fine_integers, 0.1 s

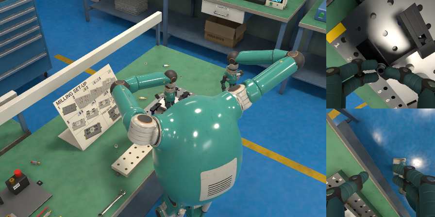R 281 -399 159, 1 1 -100, -100 0 -1, 42, tips 0 -30 146, 12 28 146, -12 29 147. L 382 -78 75, 1 2 -100, 98 -17 1, 9, tips 0 15 130, 12 -12 131, -12 -10 131. Base. Camera -839 592 1311, 67 -35 -66, -45 -89 1
28096,-39874,15861,-22080,22126,-28,4155,0,-3007,14561,1151,2842,14629,-1152,2873,14673,38243,-7779,7550,-24013,-20129,-372,932,0,1507,12982,1151,-1247,13132,-1152,-1023,13109,0,0,0

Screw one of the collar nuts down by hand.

28106,-39881,15858,-22080,22126,-27,4146,0,-2954,14552,1151,2853,14623,-1151,2927,14664,38271,-7782,7554,-28035,-14123,-397,0,0,815,12584,1151,-598,12813,-1152,-475,12764,3,-24,1
